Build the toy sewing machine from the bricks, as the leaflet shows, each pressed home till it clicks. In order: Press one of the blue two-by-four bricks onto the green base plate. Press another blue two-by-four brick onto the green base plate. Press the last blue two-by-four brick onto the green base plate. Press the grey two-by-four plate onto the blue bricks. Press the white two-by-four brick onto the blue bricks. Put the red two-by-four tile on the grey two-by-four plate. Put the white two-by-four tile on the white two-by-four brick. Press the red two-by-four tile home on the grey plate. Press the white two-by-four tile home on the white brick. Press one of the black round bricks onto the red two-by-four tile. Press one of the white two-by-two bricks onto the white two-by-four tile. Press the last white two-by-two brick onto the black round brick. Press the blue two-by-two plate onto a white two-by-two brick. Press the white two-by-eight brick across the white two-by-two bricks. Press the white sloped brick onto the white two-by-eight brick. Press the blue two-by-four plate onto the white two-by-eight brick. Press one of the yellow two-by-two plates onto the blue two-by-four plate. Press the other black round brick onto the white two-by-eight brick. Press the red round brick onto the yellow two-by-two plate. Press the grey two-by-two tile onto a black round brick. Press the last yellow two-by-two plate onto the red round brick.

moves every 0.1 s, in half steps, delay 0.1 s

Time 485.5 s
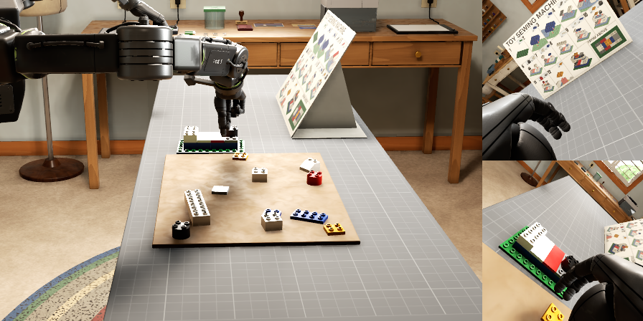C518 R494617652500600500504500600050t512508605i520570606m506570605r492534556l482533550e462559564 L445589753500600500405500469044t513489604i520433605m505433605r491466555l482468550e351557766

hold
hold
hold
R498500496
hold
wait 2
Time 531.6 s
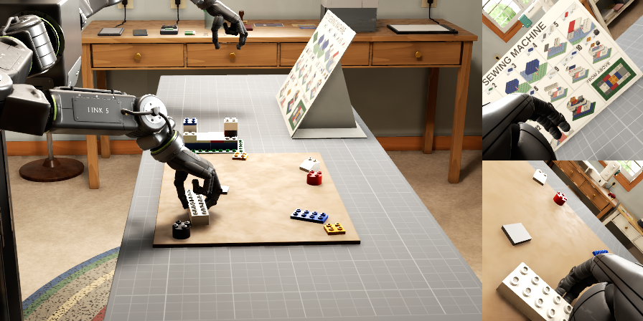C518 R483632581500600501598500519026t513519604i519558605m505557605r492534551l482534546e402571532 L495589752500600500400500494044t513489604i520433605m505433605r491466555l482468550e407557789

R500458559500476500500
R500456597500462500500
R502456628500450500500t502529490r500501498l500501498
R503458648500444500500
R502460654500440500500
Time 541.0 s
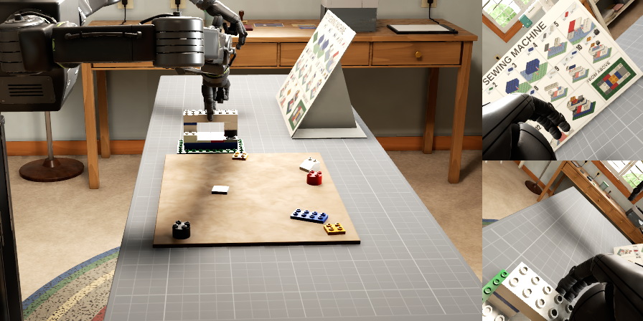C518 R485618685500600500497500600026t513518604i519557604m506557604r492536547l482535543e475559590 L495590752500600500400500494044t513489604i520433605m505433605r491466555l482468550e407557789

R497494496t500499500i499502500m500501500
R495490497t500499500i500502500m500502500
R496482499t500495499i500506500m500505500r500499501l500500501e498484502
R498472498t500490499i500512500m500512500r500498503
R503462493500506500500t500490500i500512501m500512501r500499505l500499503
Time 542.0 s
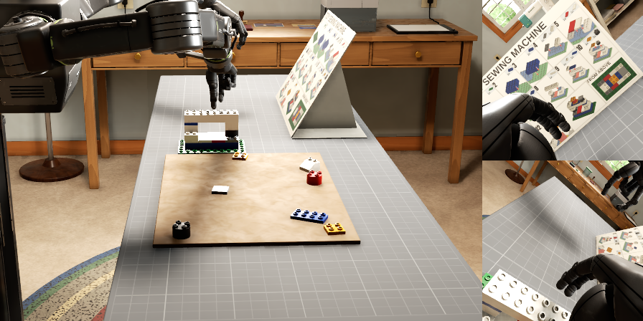C518 R491609680499600500523500597054t512506605i520572606m505572605r492534553l482533548e472549585 L495589752500600500400500494044t513489604i520433605m505433605r491466555l482468550e407557789

R559490451500578500500
R559492451500580500500r500499501l500500501
R559500451500580498500
R561508451500580498500
R561516451500580498500e506504511
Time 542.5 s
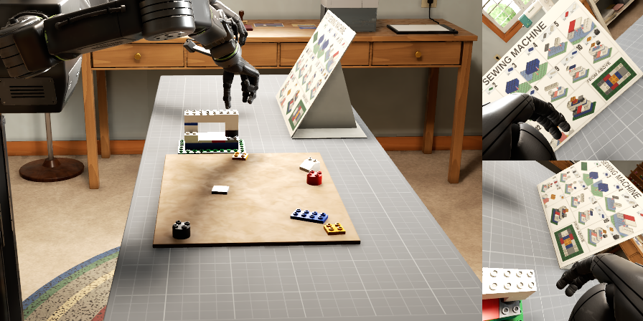C518 R503607671499600501569500572054t512506605i520572605m505573605r492534555l482533550e470544583 L495589752500600500400500494044t513489604i520433605m505433605r491466555l482468550e407557789

R559522451500580500500e510506521
R558524449498580500500e510506525
R558524449498580500500e513512530
R559524451498580498500e514512536
R561526451498580498500
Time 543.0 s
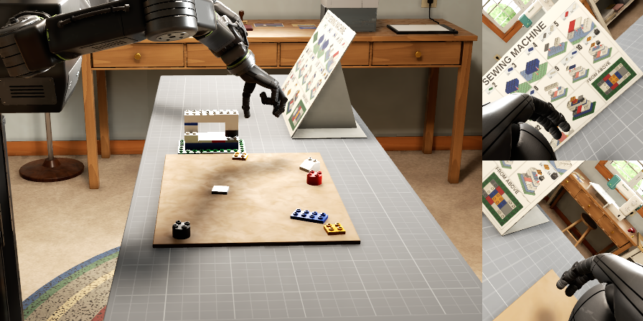C518 R518612659499600501599501514054t512506605i520572605m505573605r492534555l482533550e472545587 L495590752500600500400500494044t513489604i520433605m505433605r491466555l482468550e407557789

R559528451498580498500e515508550
R559530451498580500500e514504558
R558530449500580500500e514500569
R559530451500580500500e514512571
R555532454498576498500e513528567
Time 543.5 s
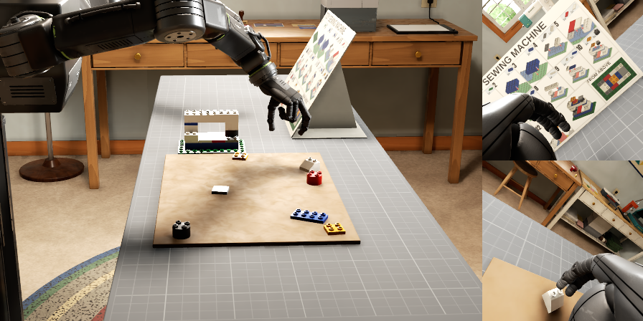C518 R531618649499600501590501456054t512506605i520572605m505573605r492534555l482533550e475547599 L495589752500600500400500494044t513489604i520433605m505433605r491466555l482468550e407557789

R550532459498568498500e514544560
R537532465498554500500e512548549
R524528476500540500500e508542537
R512518486500522500500e504526524
hold
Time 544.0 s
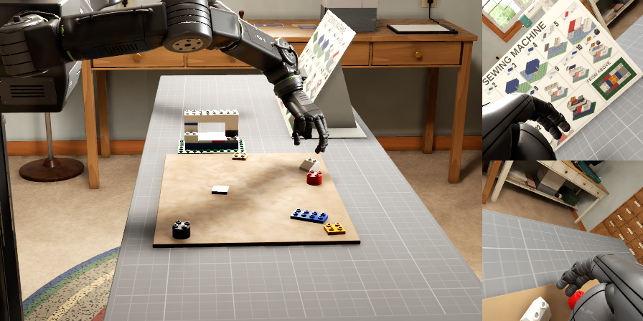C518 R541625642500600500563500422054t512506605i520572605m505573605r492534555l482533550e477554608 L495590752500600500400500494044t513489604i520433605m505433605r491466555l482468550e407557789

hold
hold
R498520498t500502500i500498500m500497500
R498538498t500504500i500495500m500495500
R498546498
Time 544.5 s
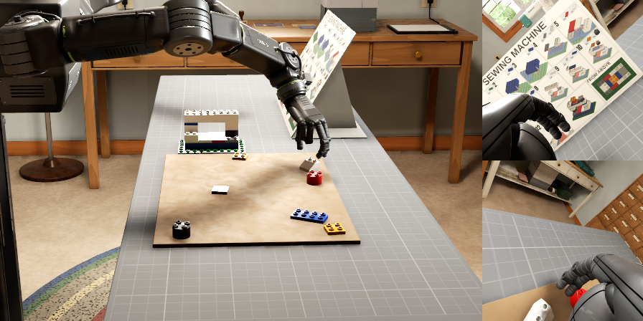C518 R541627641500600500561500421052t512506605i520571605m505572605r492534555l482533550e477555609 L495589752500600500400500494044t513489604i520433605m505433605r491466555l482468550e407557789

R498540498t500504500i500495500m500495500
R495528497t500504500i500495500m500495500
R496518499t500504500i500495500m500495500
Rt500504500i500494500m500495500
Rt500504500i500494500m500495500
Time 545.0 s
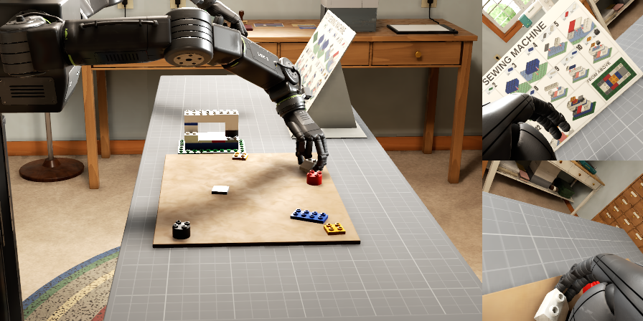C518 R541635641500600500561500421038t513513605i520563606m505563605r492534555l482533550e477561610 L495589752500600500400500494044t513489604i520433605m505433605r491466555l482468550e407557789

Rt500504500i500494500m500495500
Rt500505500i500494500m500495500
Rt500505500i500494500m500495500
Rt500501500i500499500m500495500
Rt500506499i499496499m500498499
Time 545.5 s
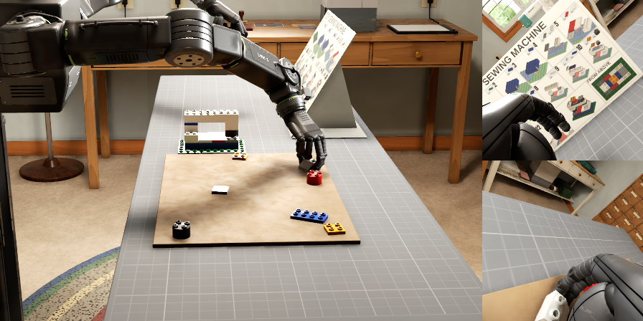C518 R541635641500600500561500421029t512515605i521557606m505557606r492534555l482533550e477561610 L495589752500600500400500494044t513489604i520433605m505433605r491466555l482468550e407557789

Rt501517496i498492497m500494497r500500498l500500499
Rt503527492i498487496m500490495l501500498
Rt503529491i498486496m500488495r500500497
Ri498485495m500487495l501500498
R497496496r500500498l500500498
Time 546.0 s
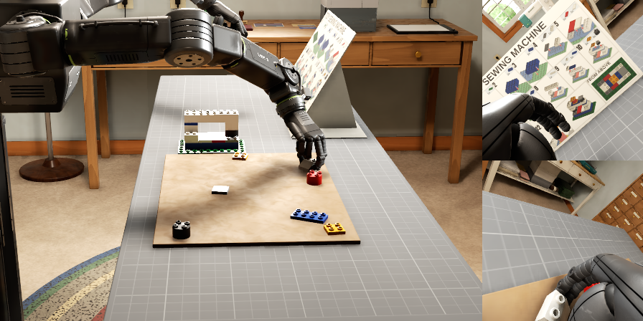C518 R541635642500600500561500421026t512518604i520556606m505557605r492534553l483533548e477561610 L495589752500600500400500494044t513489604i520433605m505433605r491466555l482468550e407557789

R497486496t503528491r500500498l500500498
R498472498r500500498l500500498
R489462508500486500500
R477456518500468500500r500500498l500500498e494454477
R463452533502444500500
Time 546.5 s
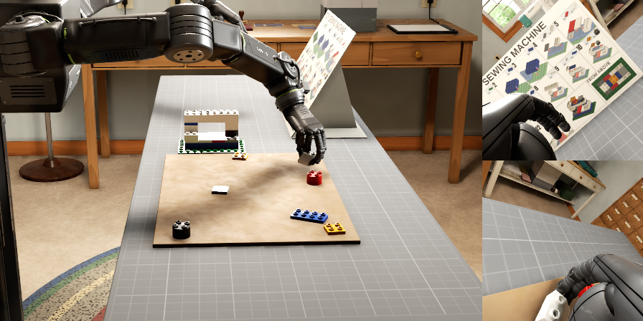C518 R540629643500600500567500426026t512518605i520556605m506556605r492534550l482533545e477556607 L495590752500600500400500494044t513489604i520433605m505433605r491466555l482468550e407557789

R453452543502428500500
R447454548500418500500r499501499l500501499
R446456550500414500500e484454454
R446458552500414500500e482460456
R444460552500414502500e483466460
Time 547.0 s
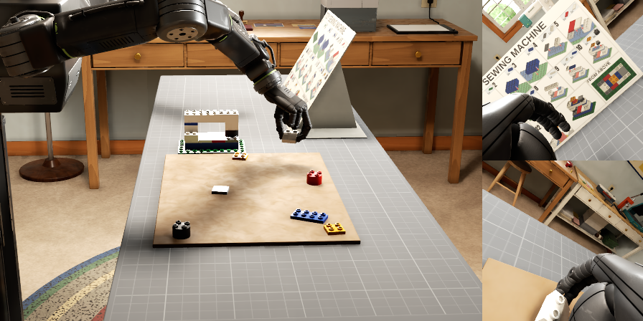C518 R531620652501600500595499469026t512518605i520556605m506556605r491534548l482534544e474546599 L495589752500600500400500494044t513489604i520433605m505433605r491466555l482468550e407557789

R444460552500414502500r500501499l500501499e483472460
R446462552502414502500e486480464
R446464552502414502500e486484468
R446466552502412502500e490488475
R446466552500412500500
